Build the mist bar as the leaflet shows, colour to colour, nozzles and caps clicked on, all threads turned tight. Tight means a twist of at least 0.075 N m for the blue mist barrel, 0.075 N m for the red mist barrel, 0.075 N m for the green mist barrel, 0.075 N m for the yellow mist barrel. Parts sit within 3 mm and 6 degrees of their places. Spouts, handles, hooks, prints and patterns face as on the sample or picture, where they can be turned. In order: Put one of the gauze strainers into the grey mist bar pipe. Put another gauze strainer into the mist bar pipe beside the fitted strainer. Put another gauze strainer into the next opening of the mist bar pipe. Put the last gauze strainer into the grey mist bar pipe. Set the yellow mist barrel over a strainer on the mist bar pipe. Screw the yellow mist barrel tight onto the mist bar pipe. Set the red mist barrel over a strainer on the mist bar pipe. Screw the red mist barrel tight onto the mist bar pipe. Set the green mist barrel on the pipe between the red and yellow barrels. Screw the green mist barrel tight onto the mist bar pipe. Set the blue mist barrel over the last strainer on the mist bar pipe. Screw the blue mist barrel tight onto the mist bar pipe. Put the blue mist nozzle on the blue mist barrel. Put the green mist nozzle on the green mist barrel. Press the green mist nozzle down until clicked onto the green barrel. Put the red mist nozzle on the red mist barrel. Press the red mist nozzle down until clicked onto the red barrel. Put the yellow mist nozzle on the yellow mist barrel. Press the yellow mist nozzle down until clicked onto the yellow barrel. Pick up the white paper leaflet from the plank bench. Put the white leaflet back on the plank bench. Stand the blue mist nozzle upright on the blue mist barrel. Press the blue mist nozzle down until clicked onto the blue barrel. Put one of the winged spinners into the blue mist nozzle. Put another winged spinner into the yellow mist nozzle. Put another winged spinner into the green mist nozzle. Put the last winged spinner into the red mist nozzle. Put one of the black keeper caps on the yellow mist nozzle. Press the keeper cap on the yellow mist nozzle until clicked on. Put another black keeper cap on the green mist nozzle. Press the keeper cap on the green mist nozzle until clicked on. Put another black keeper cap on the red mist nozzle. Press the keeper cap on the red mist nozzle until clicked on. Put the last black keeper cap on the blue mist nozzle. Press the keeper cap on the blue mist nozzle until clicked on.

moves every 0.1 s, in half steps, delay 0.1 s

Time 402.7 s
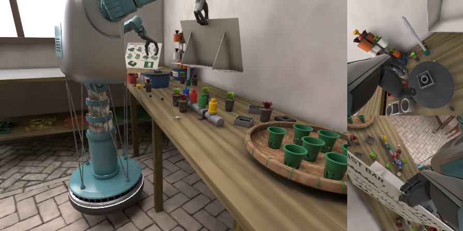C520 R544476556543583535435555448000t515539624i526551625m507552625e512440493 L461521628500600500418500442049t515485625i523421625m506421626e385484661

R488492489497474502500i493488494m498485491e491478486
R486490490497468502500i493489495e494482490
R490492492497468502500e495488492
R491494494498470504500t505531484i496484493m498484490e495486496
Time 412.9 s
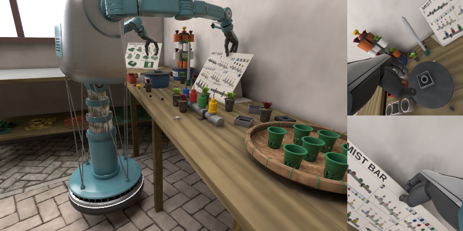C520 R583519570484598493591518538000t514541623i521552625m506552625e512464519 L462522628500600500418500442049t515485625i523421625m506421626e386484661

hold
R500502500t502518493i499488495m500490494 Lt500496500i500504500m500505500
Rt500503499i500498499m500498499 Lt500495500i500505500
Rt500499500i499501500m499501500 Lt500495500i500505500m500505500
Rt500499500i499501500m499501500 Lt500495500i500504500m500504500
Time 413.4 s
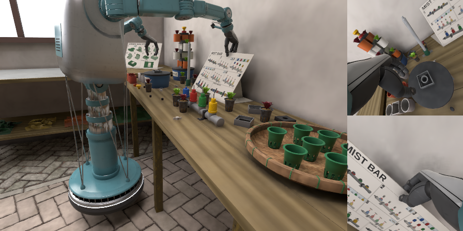C520 R583519569484598493591518538000t514539623i522553626m506553626e512464518 L461521628500600500418500442042t515482625i523425626m506425626e386484661

Rt500498500i499501500m499501500 Lt500495499m500503499
Rt500498500i500502500m500502500 Lt500499500m500501500
Rt500492500i500509499m500509499 Lt500499500m500501500
Rt501485500i501514500m501513499
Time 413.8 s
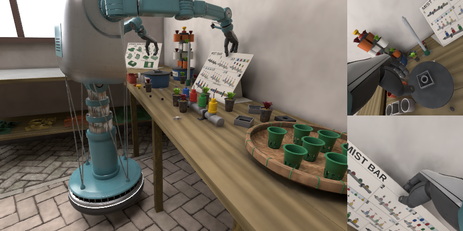C520 R583519570484598493591518538004t514537623i521555626m505556626e512464518 L461521628500600500418500442034t515478624i523428625m506428625e386484661

Rt501488501i502512500m501512500
Rt501494501
hold
Rm500501500
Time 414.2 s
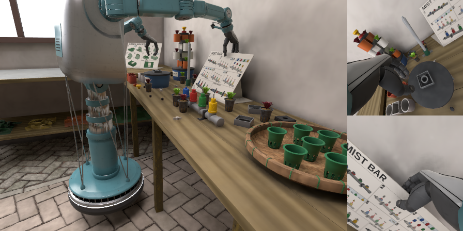C520 R583519570484598493591517538030t515524625i523569626m506569626e512464518 L461521628500600500418500442034t515477625i523428625m506429625e386484661

hold
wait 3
R500496500502500499500
R500494500
R502488499502500496500
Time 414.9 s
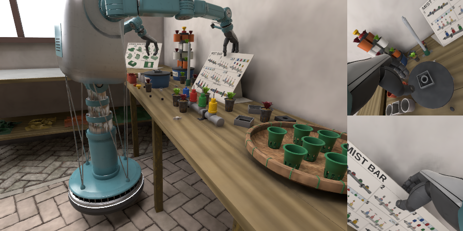C520 R583518570485599493591517538030t515524625i523569626m506569625e512463517 L461521628500600500418500442034t515477625i523428625m506429625e386484661

R503476501503502493500
R503462501504502491500
R503452501504502491500
R497446495505502492500 L501500497
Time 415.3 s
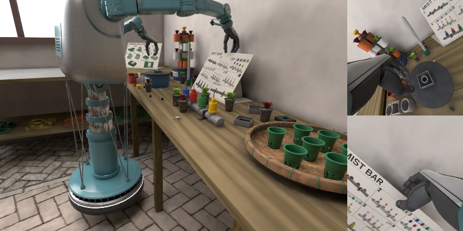C520 R583511570491599496592510537030t515524625i523569626m506569625e514459512 L461521628500600500418500442034t515477625i523428625m506429625e386484661

R484444479503502493500 L507500493
R471446459503500493500 L517502482
R461454439503500493500 L531502471
R457468428502500496500 L543502459500502500500
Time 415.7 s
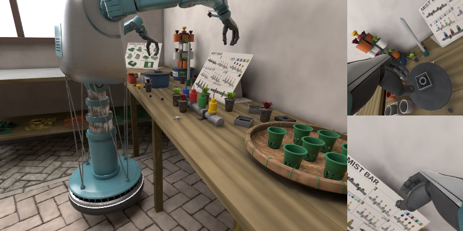C520 R578500562497600498593504537030t515524625i523569626m506569625e515451494 L465522624500600500418500442034t515477625i523428625m506429625e391485659

R457484425501500497500 L553502450
R464494421 L562504441500504500500
R468498412500500500500 L570504434e584502454
R467498403 L574504427500504500500e586498445
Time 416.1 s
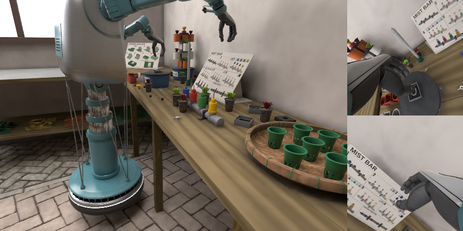C520 R570497545499600499593501536030t515524625i523569626m506569625e512450472 L478523612500600500417500444034t515477625i523428625m506429625e408487651

R467498396500502500500 L578504422500504500500e585498436
R467498393 L581506422500504500500e581498430
R472498392500502500500 L583504421501504497500e575496424
R474498391500502500500 L581506422501504497500e567494422
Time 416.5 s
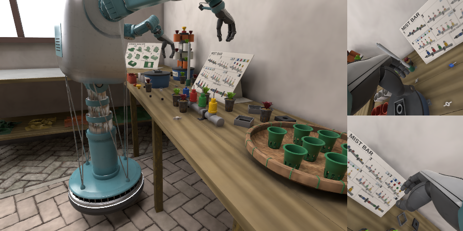C520 R563497522500600500594500535030t515524625i523569626m506569625e503455450 L496524595499600500415499447034t515477625i523428625m506429625e426486636

R474498396500502500500 L578506425499504498500e561484421
R477500401500504500500 L574504429499504498500e554464425
R480500409 L568504435499504498500e548456427
R481500417 L561502443501504497500e538468429
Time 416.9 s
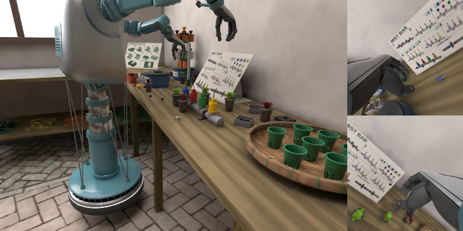C520 R558496500500600500594499533030t515524625i523569626m506569625e491464435 L511525579499600500414499449034t515477625i523428625m506429625e438479618

R485500431498502501500 L551502453e527484435
R489500445 L541502464499502498500
R494498464 L529502475
R496498479 L516502485499502498500
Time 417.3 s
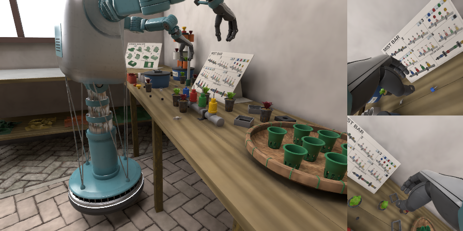C520 R555496488500600500595500532030t515524625i523569626m506569625e484468431 L520525571499600500413500450034t515477625i523428625m506429625e442477608

R498500489
hold
L500500500
hold
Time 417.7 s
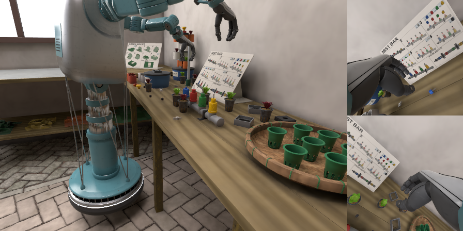C520 R555496486500600499595500532030t515524625i523569626m506569625e483469429 L521525570500600500413500451034t515477625i523428625m506429625e443477605

R501504502 L500502500
R501512502e499502498 L500512500e501530497
R501526502e496508498 L501528502e500562496
R501542502e495516496 L501542502e501578494
R503552501e493518497 L501552502501500502500e501580494
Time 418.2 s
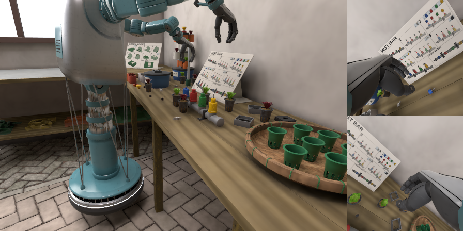C520 R555501487500600499595500532030t515524625i523569626m506569625e482471429 L521530570500600500413500451034t515477625i523428625m506429625e442488604

R500550500e494522499 L500552500e502578496
R500542500e497528499 L502544499500500500500e504570500
R500542500e498528501 L500542500e504568500
R500542500e496526500 L499542498e503566498
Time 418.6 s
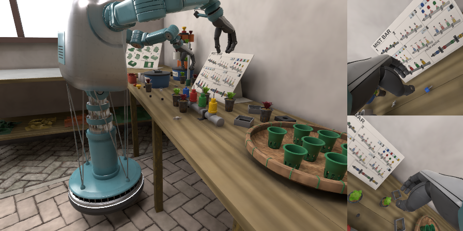C520 R555510487500600499595500532030t515524625i523569626m506569625e481475429 L522539570499600500413499451034t515477625i523428625m506429625e443500604

R500540500e496522500 L499540498e503562498
R500538500e497520502 L500538500e505560497
R499538498e494518502 L500538500e505562497
R500538500e495516503 L500538500e504564495
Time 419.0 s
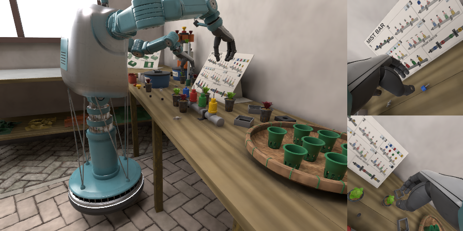C520 R555520487500600499595500532030t515524625i523569626m506569625e480481429 L521549570499600500413499451034t515477625i523428625m506429625e444518603

R500538500e493510504 L500536500e505564492
R499532498e490506504 L499532498e505564490
R499520498e489500505 L499520498e503558486
R499506498e490488504 Le499536484
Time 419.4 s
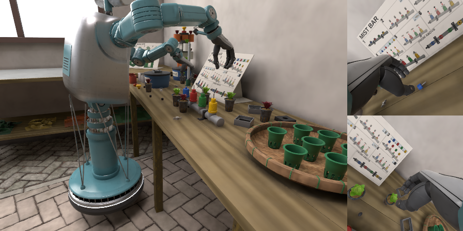C520 R555527487500600499595500532030t515524625i523569626m506569625e479482430 L521556570499600500413499451034t515477625i523428625m506429625e445528602

Re494486502
hold
hold
hold
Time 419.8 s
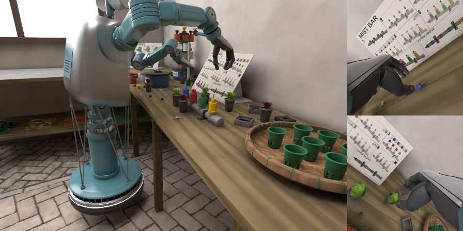C520 R555527486500600500595500532030t515524625i523569626m506569625e478480430 L521556570500600500413500451034t515477625i523428625m506429625e445533600

L496482505e503488512
L490458511500498500500e510474527
L483432518e517454541
L478420526500496500500e517440553
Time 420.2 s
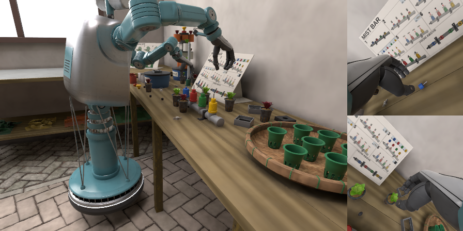C520 R555528486500600499595500532030t515524625i523569626m506569625e478481430 L520551571500600500413500450034t515477625i523428625m506429625e447527605

L476424529500496500500e511438555
R498500501 L475440535500496500500e505446553
R497500514 L473460543501494502500e497456559
R493498530 L468478554501492502500e487464565
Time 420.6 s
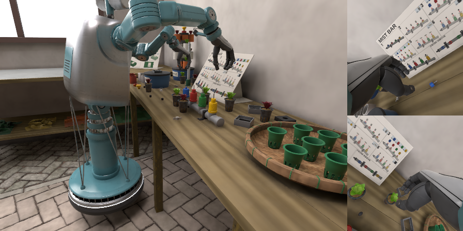C520 R555527486500600500595500532030t515524625i523569626m506569625e478480430 L515537577501600500415501448034t515477625i523428625m506429625e448518614

R487496554502498499500 L463488569504492502500e478462578
R483494570502496499500 L461488580504492502500e470456583
R484496572500496500500 L465492572502492503500e469454574
R487496565500496500500 L471494559502494503500e471454559
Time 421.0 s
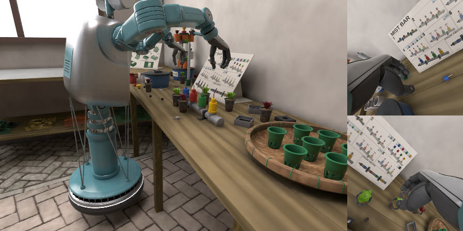C520 R552526499501600500594499534030t515524625i523569626m506569625e486484433 L507533594500600503418501442034t515477625i523428625m506429625e442507634

R485496559 L472496553503494505500e472456549
R485496559500498500500 L475494554502494503500e468454546
R485496562500496500500 L474496557502494503500e465452546
R487496565 L474496557504494502500e463452542
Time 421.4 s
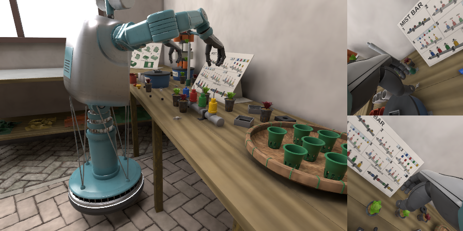C520 R550526510501600500593500535030t515524625i523569626m506569625e493490437 L501532604498600504421501439034t515477625i523428625m506429625e437499642

R485494566500496500500 L473496555504494502500e463460538
R484494567 L473496555502494503500e464476533
R484496567500496500500 L474496557503494505500
R486496568 L474496557503494505500
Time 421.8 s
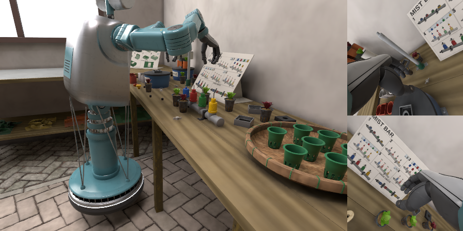C520 R546524526501600500592499538030t515524625i523569626m506569625e508503452 L495531618495600507424500435034t515477625i523428625m506429625e427491652

R485496566500496500500 L473498555504494502500
R485494566500496500500 L473498558504494502500
R486496563500496500500 L467496571505492504500
R486496561 L462496581506492506500
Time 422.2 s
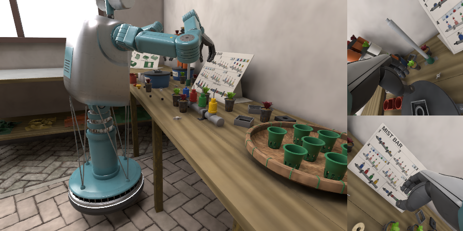C520 R543523539501600500591499541030t515524625i523569626m506569625e515507463 L490530629493599509426501432034t515477625i523428625m506429625e421491657

R485496559500498500500 L463496580505492504500e446494530
R485496559500496500500e519494556 L469496567502494503500e453492523
R484496567501496502500e519480556 L478498547502494503500
R482494573500496500500e519472559 L486500530
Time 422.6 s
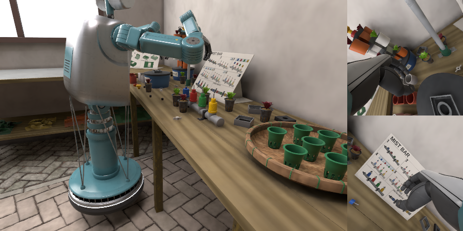C520 R540522552500600500591500543030t515524625i523569626m506569625e521509477 L482529645489599511430500428034t515477625i523428625m506429625e410491664

R486496561e513480551 L495500515
R491496539500498500500 L498500504
R495498518
R499500506 L502500499501500502500
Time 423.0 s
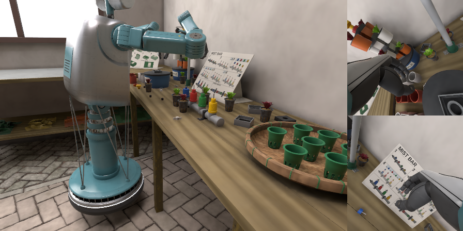C520 R537521565500600500590500545030t515524625i523569626m506569625e524504489 L480529649488599512431500427034t515477625i523428625m506429625e407491665

hold
L500500500
hold
hold
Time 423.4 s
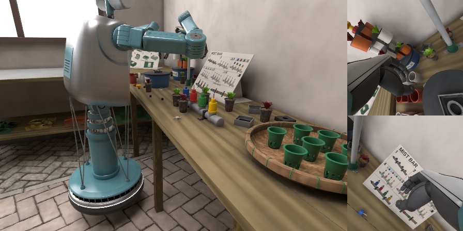C520 R537521566500600500589500545030t515524625i523569626m506569625e524504489 L480529649487598512431500427034t515477625i523428625m506429625e407490665

B499497498
B495489492
B490477484
B485465477
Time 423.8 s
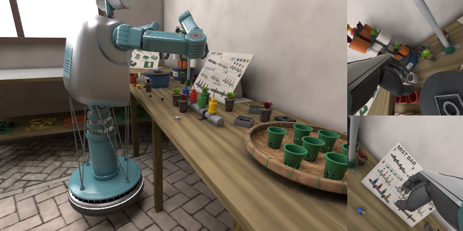C520 R539521557500600499591500542030t515524625i523569626m506569625e524504480 L484529642488599512430500429034t515477625i523428625m506429625e412491659

B480455471
B477449466
B475446463
B475445463
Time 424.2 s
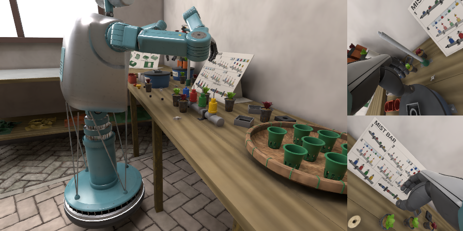C520 R545521518500600500594500533030t515524625i523569626m506569625e522504443 L499529608489598514423500437034t515477625i523428625m506429625e429491633

B476447464
B478452467
B481460472
B486469479
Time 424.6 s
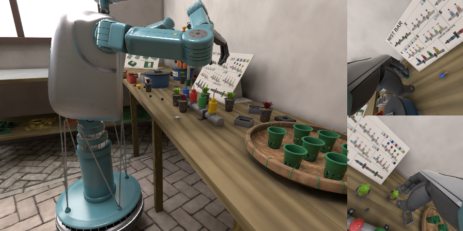C520 R548522478500600500597500523030t515524625i523569626m506569625e517504407 L511529573490598515417500445034t515477625i523428625m506429625e444490605

R500500504500500500500 B491480486
R500500504 B496492494
hold
hold
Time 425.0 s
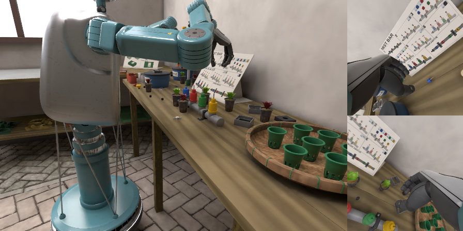C520 R547522468500600501598500521030t515524625i523569626m506569625e515505398 L513529564491598515415500447034t515477625i523428625m506429625e447491597

hold
hold
hold
hold
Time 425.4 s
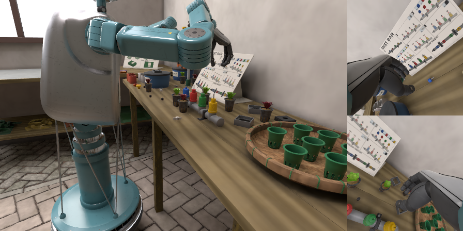C520 R547521469500600500598500521030t515524625i523569626m506569625e515505398 L513529565491598515415500447034t515477625i523428625m506429625e447491598

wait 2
Lt500503501i500496501m500503498
Lt499513502i498485502m499516488
Lt500523501i496476501m499524472
Lt500527498i494477498m500520462
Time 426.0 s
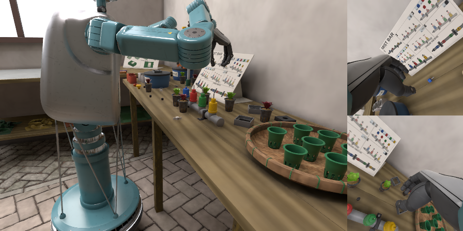C520 R547521469500600500598500521030t515524625i523569626m506569625e515505398 L513529565491598515415500447046t515490627i522412628m505446611e447491598

Lt500522497i494482496m501511468
Lm501503482
Lm500502492
Lm500500495
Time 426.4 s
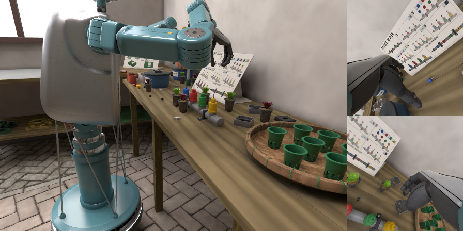C520 R547521469500600500598500521030t515524625i523569626m506569625e515505398 L513529565491598515415500447070t515511623i516395624m506456579e447491598

Lt500495501i499502501m500500496
L500502500t500489501i499507501
L501506502t500485501i500511501
L504514502503500501500t500487500i500513500
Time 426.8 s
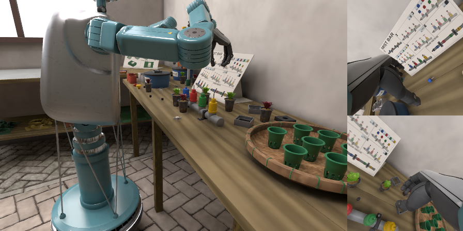C520 R547521469500600500598500521030t515524625i523569626m506569625e515505398 L513530565491598515415500447056t515501624i515402625m506457574e447491598

L504520502504500502500t500488500i500513500
L507524503505500504500t500487500i500513500
L508528505505500504500t500486500i500514500
L508534505505500504500t500489500i500513500
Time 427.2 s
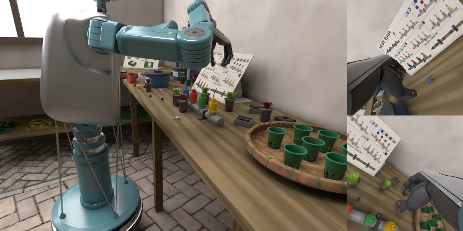C520 R547521469500600500598500521030t515524625i523569626m506569625e515505398 L515535566488598518415500447031t515485624i515420625m506457574e448493597

L508536505507500503500t500499500i500503500
L510538505507500503500t501491499i501509499m500500498
L510542505507500503500t500499500i500503500m500499500
L510544508508500505500t500499500m500500501
